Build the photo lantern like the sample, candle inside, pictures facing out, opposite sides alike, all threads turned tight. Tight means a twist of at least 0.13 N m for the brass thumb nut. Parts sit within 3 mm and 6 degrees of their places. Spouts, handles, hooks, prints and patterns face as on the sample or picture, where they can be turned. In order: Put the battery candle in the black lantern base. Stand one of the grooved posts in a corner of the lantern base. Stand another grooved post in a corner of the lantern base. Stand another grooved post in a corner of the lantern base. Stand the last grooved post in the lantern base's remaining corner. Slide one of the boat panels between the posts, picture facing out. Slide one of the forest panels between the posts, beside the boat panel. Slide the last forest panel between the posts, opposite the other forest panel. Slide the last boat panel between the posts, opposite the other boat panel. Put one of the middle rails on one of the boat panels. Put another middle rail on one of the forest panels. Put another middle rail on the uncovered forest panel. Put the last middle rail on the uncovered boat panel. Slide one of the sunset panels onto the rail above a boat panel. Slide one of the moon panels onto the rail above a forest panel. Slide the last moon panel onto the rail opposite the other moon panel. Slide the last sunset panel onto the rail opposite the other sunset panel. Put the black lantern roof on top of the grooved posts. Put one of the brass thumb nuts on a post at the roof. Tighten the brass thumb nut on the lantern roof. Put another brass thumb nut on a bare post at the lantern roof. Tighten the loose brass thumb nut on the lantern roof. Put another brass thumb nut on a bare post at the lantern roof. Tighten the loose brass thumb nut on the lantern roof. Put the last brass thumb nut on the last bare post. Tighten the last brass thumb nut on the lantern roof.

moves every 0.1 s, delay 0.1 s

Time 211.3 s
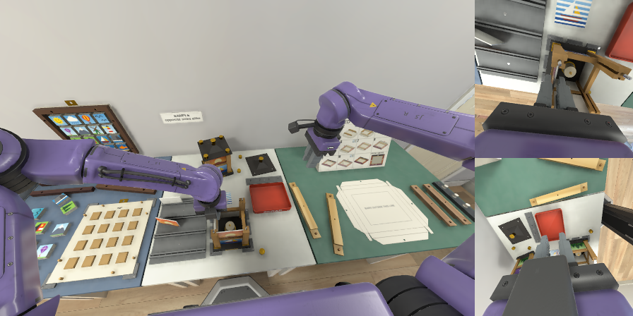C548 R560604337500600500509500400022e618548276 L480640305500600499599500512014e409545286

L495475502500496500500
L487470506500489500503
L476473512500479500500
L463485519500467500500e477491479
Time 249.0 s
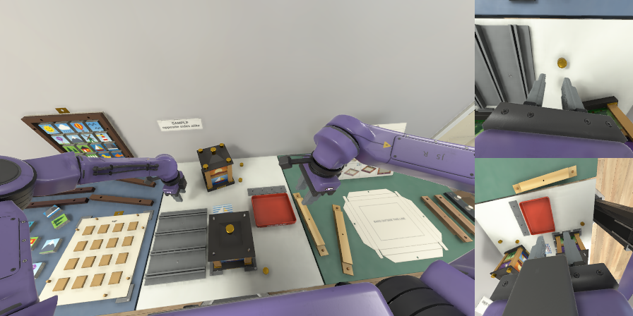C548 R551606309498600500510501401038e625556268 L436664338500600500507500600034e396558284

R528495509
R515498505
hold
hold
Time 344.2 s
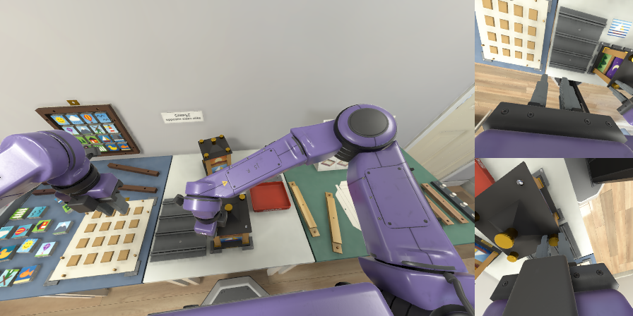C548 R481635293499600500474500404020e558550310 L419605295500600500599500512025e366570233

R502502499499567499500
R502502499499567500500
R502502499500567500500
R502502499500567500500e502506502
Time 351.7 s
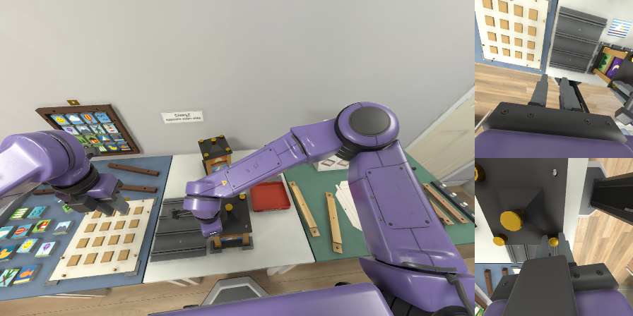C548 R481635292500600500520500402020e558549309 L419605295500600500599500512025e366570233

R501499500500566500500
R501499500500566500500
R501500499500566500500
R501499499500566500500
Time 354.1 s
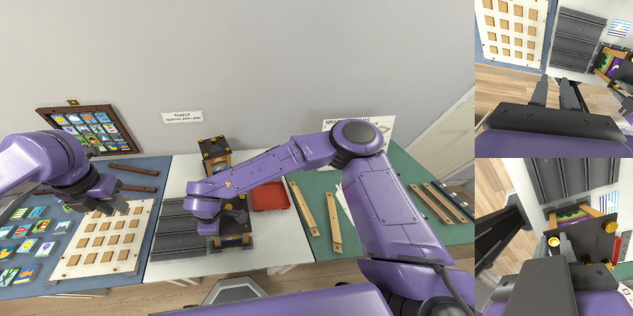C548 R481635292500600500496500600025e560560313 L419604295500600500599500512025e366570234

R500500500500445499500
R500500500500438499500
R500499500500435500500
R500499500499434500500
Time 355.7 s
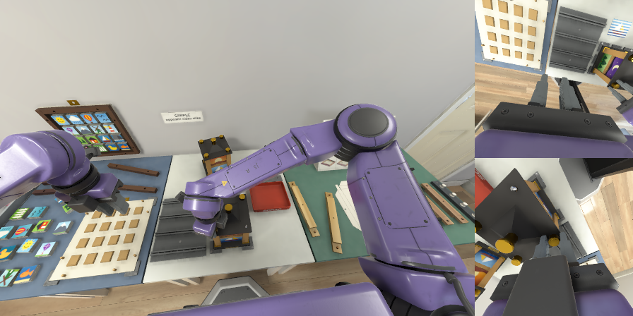C548 R481635292500600500481500402025e558550309 L419605295500600500599500512025e366570234

R500500500500434500500
R500499500500434500500
R500499500500434500500
R500499500500435500500
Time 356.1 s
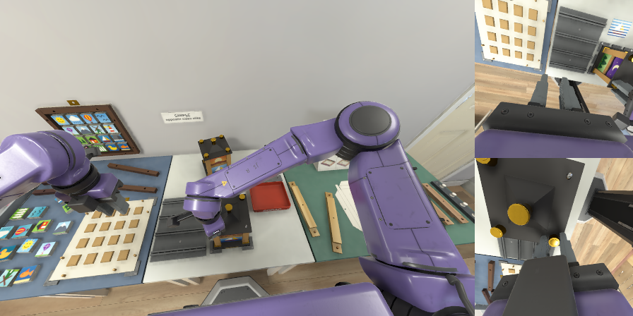C548 R481635292500600500556500417025e557548309 L419605295500600500599500512025e366570233

R500500500500435500500
R500500500500434500500
R500500500500434499500
R500500499500434499500
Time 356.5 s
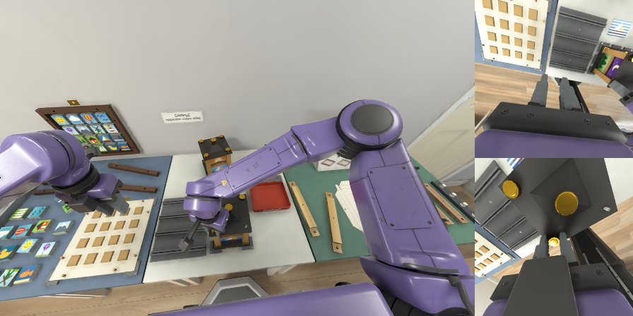C548 R481635293500600500598500479025e557547308 L419605295500600500599500512025e366570234

R500500499500434499500
R500500500500434500500
R501500500500436500500
R501500501500443500500
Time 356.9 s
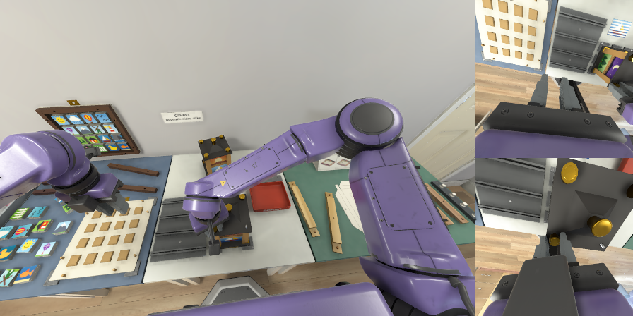C548 R481635292500600500584500554025e556546308 L419605295500600500599500512025e366570234

R501500500500454500500
R500500500500471500500
R500500500500486500500
hold
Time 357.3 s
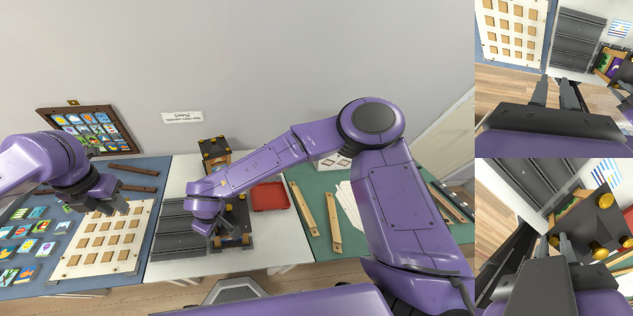C548 R481635292500600500540500591025e557546308 L419605295500600500599500512025e366570233

R500500500500499500491
hold
hold
hold
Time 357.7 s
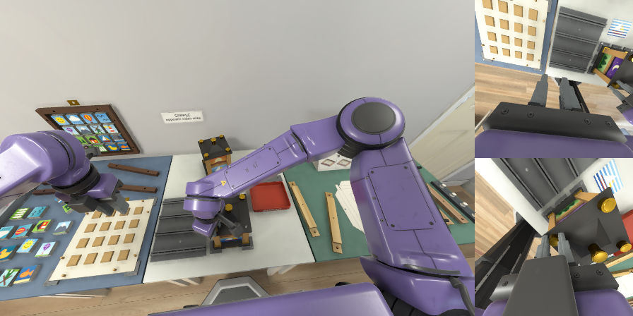C548 R481635292500600500537500593020e557546308 L419605295500600500599500512025e366570234

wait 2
R500500500500513500500
R500500500500527500500
R500500500500545500500e499499499
R500500500500556500500
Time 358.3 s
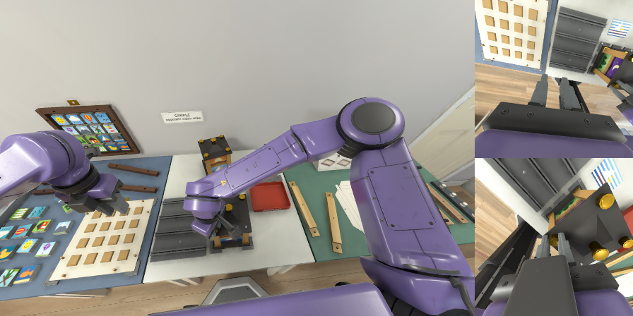C548 R481635292500600500548500588020e557546308 L419605295500600500599500512025e366570234

R500500500500563500500
R500500500500565500500
R500500500500566500500
R500500500500566500500
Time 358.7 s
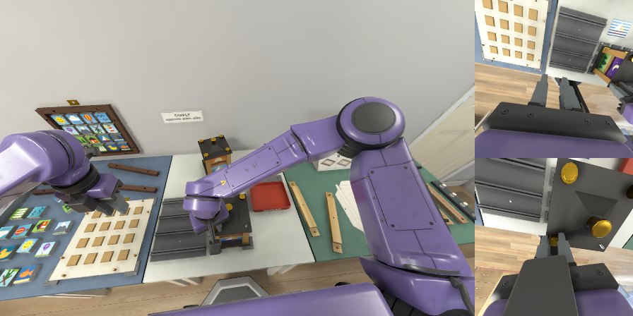C548 R481635292500600500593500537020e557546308 L419604295500600500599500512025e366570234

R500500500500566500500
R500500500500565500500
R500500500500565500500
R501500500500566500500
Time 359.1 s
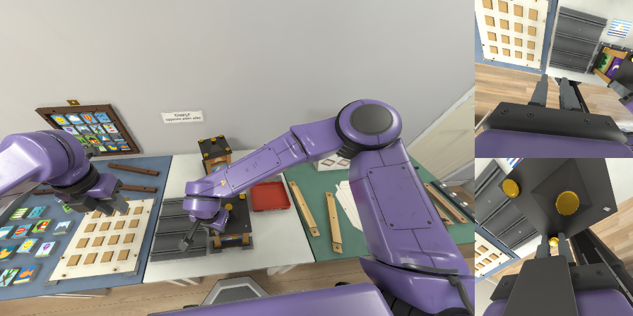C548 R481635292500600500592500462020e557547308 L419604295500600500599500512025e366570234

R501500500500566500500
R501500500500566500500e501501501
R501500500500566500500
R501500500500566500500
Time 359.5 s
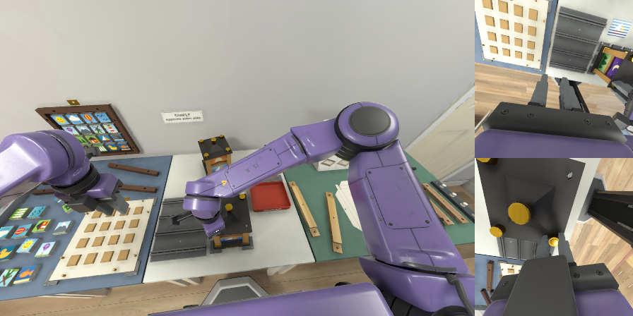C548 R481635292500600500539500408020e558549309 L419604295500600500599500512025e366570234

R501500500500566500500
R501500500500566500500
R501500500500566500500
R501500500500566500500
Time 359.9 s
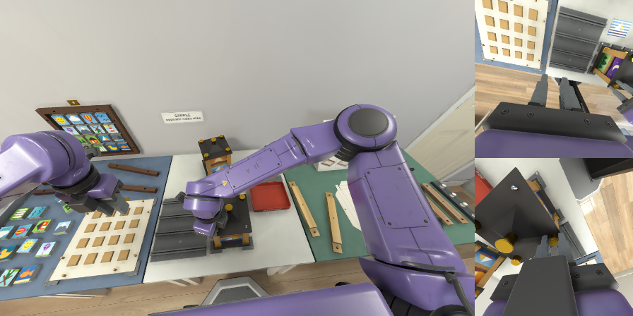C548 R481635292500600500463500407020e558550310 L419605295500600500599500512025e366570233

R501500499500566500500
R501500499500565500500
R501500499500565500500
R501500499500566500500
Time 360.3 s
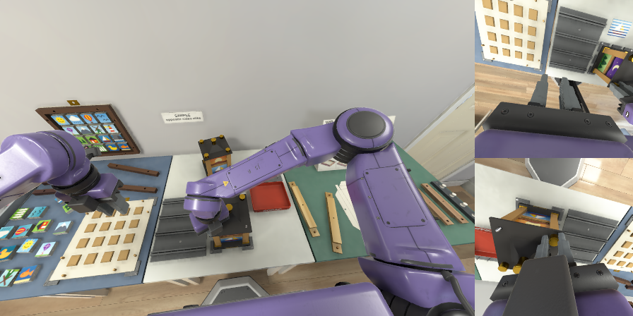C548 R481635292500600500409500459020e559552310 L419605295500600500599500512025e366570233

R500500499500566500500
R500500499500566500500e500504501
R500500499500566500500
R500500499500566500500
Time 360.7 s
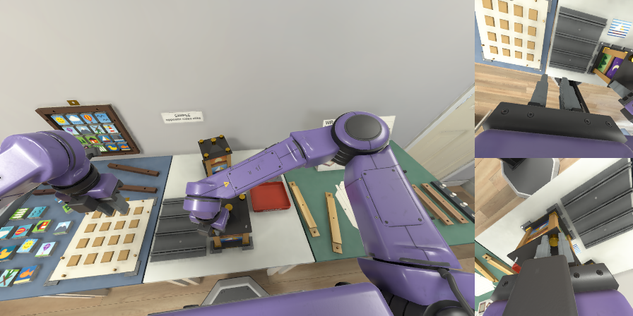C548 R481635292500600500406500535020e559555311 L419605295500600500599500512025e366570233

R500500499500566500500
R500500499500564500500
R500500500500557501500
R500500500500546501510
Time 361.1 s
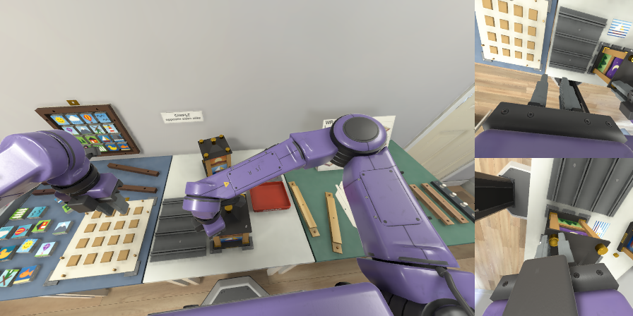C548 R481635292501600500457500590020e559557312 L419605295500600500599500512025e366570233

R500500500500529501506
R500500500500515500500
hold
R500500500500499500500
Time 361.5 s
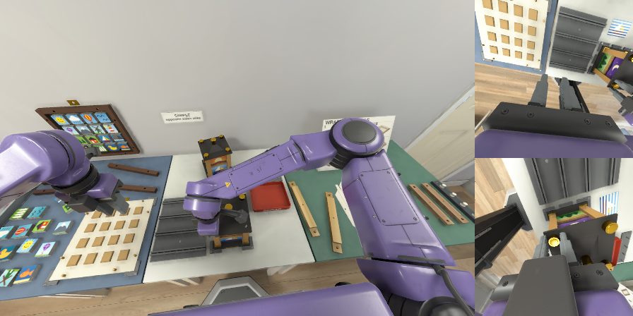C548 R481635293500600500498500600026e560559312 L419604295500600500599500512025e366570234

R500500500500486500500
R501499500500472500500
R501499499500455500500
R500499500500443500500
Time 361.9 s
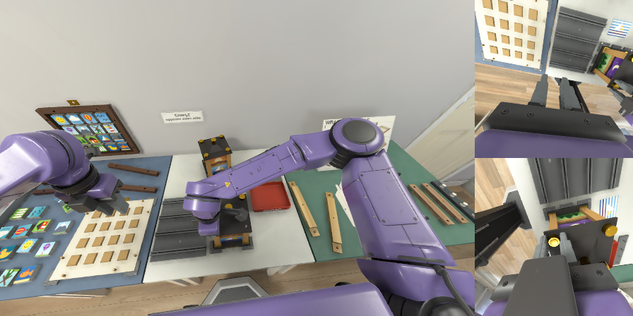C548 R481635293500600500487500599026e560559312 L419605295500600500599500512025e366570234

R500500500500436500500
R500500500500434499500
R500500500500433500500
R500499500500433500500
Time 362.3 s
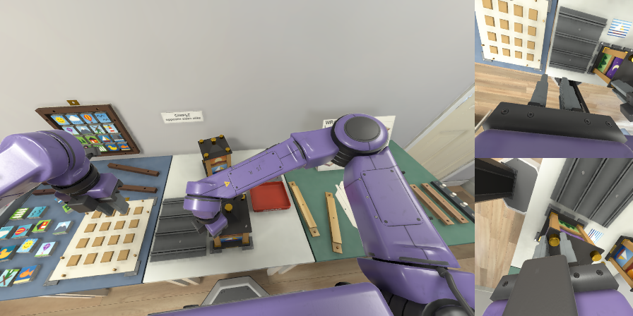C548 R481635292500600500426500567026e560556312 L419605295500600500599500512025e366570234

R500499500500433500500
R500499500500433500500
R500500500500433500500
R500500500500433500500
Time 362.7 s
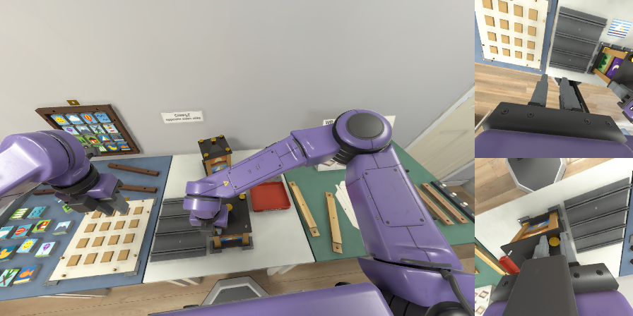C548 R481634292500600500400500495026e559553311 L419605295500600500599500512025e366570234

R500500500500433500500
R500500500500433500500
R500500500500433500500
R500500500500433500500
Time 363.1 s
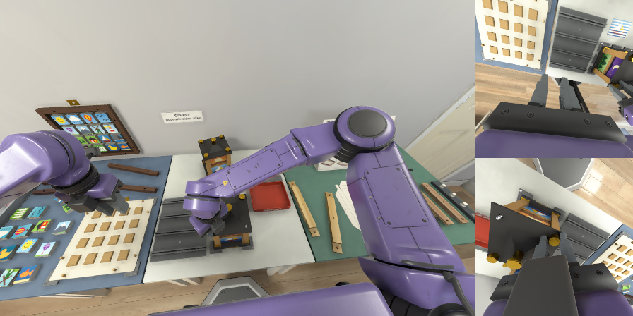C548 R481635292500600500434500425026e558551310 L419605295500600500599500512025e366570234

R500500500500433500500
R501500500500433500500
R501500500500433500500
R500500499500432500500
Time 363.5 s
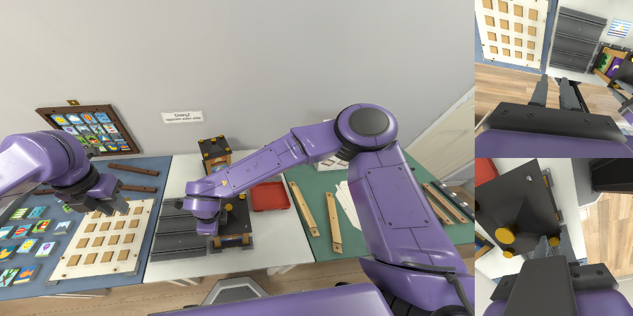C548 R481635293500600500507500400026e558549309 L419605295500600500599500512025e366570234

R500500499500432500500
R500500500500433500500
R500500500500433500500
R500499500500433500500
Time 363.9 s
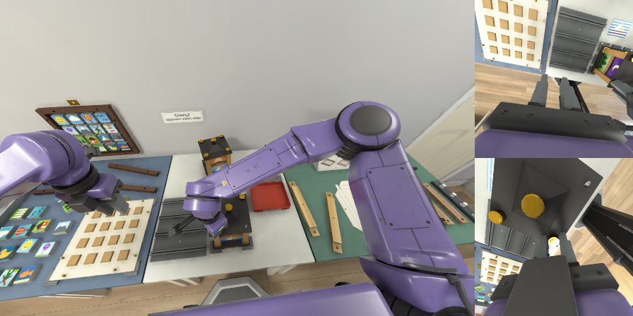C548 R481635292500600500576500435026e557548309 L419605295500600500599500512025e366570234

R500499500500433500500
R500500500500434500500
R500500500500442499500
R500500500500452499500
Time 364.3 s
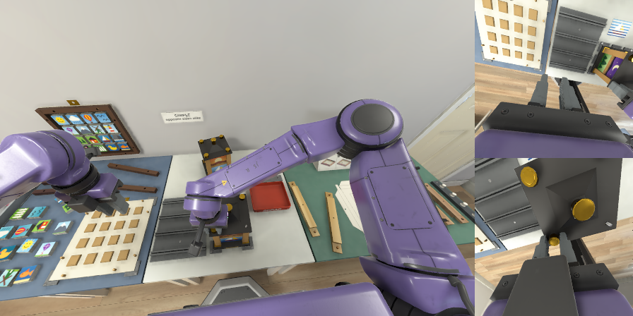C548 R481634292500600500600500508026e557547308 L419605295500600500599500512025e366570234

R500500500500470500500
R501500500500485500500
R501500500
R501500500500500500474
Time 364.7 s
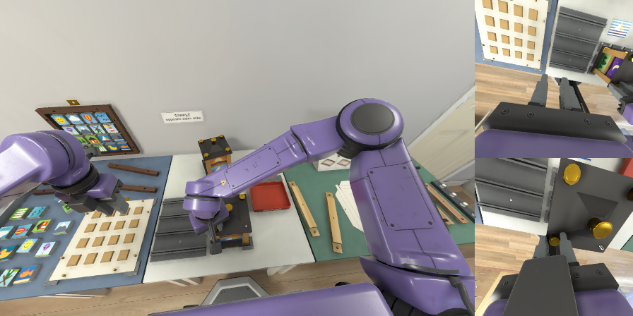C548 R481635292500600500587500550026e557546308 L419605295500600500599500512025e366570234

hold
hold
R500500500500500500500
hold
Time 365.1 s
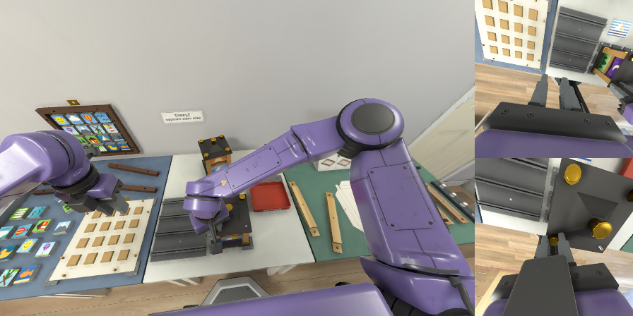C548 R481635292500600500587500550020e557546308 L419605295500600500599500512025e366570234

hold
R500500500500513500500
R500500500500528500500e499498499
R500500500500547500500
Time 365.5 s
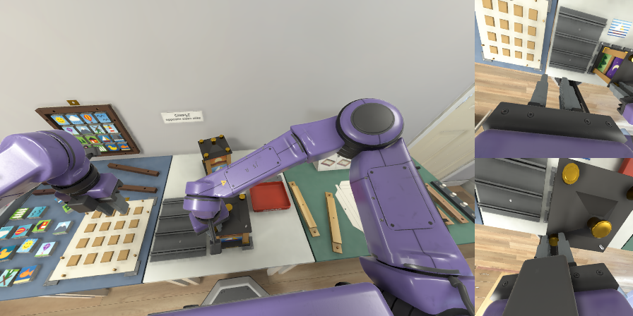C548 R481635292500600500590500544020e557547308 L419605295500600500599500512025e366570234

R500500500500558500500
R500500500500565500500
R500500500500567500500
R500500500500568500500
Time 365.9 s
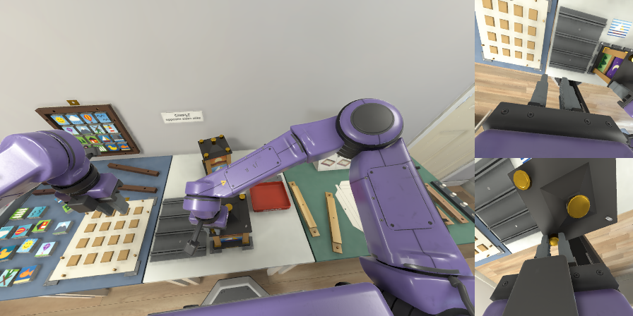C548 R481635292500600500598500478020e557547308 L419605295500600500599500512025e366570234

R501500500500569500500
R501500500500569500500
R501500500500569500500
R501500500500568500500
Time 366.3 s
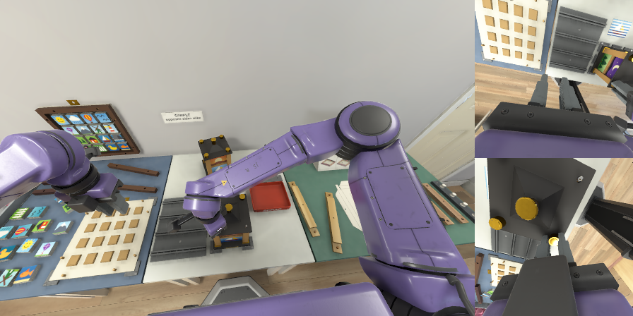C548 R481635292500600500552500414020e557548309 L419605295500600500599500512025e366570234

R501500500500568500500e500502501
R501500500500568500500
R501500500500568500500
R501500500500569500500
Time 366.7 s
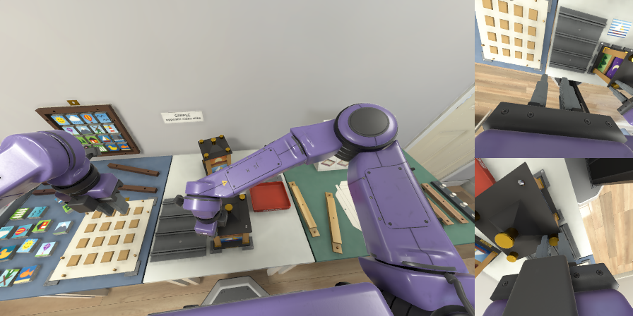C548 R481635292500600500474500403020e558550309 L419605295500600500599500512025e366570234

R501500500500567500500
R501500499500560500500
R501500499500549500500
R501500499500536500500
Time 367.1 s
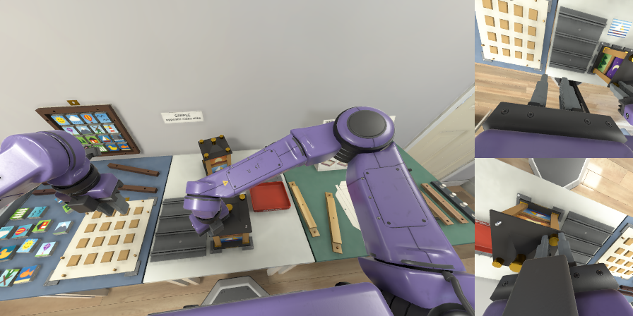C548 R481635293500600500415500447020e558552310 L419605295500600500599500512025e366570233

R501500499500527500500
R501500499500524500500
R501500499500526500500
R500500499500528500500
